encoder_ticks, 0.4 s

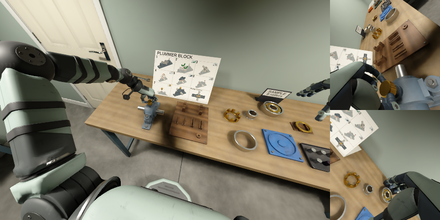R joints 169 58 47 103 80 -19 -52, 448 -355 344, 0 0 -100, 100 0 0, 81, tips 13 -10 103, 18 89 104, 3 90 105, -11 90 102. L joints 138 32 11 97 -7 -36 -79, 518 208 123, -2 0 -100, -36 93 1, 14, tips 15 -21 91, 15 -57 92, 6 -38 52, -8 -36 47. Torso joints 720. Base. Head 14 52. Camera 127 19 597, 60 15 -79, 25 -97 0
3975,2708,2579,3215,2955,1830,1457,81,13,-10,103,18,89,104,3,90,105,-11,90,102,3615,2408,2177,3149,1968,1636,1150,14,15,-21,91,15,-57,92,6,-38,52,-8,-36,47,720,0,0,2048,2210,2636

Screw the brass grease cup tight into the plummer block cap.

3977,2710,2579,3217,2957,1831,1457,81,13,-10,103,18,89,104,3,90,105,-11,90,102,3621,2415,2178,3160,1973,1651,1155,15,14,-21,90,14,-58,92,6,-38,53,-8,-35,48,721,0,0,2048,2210,2636
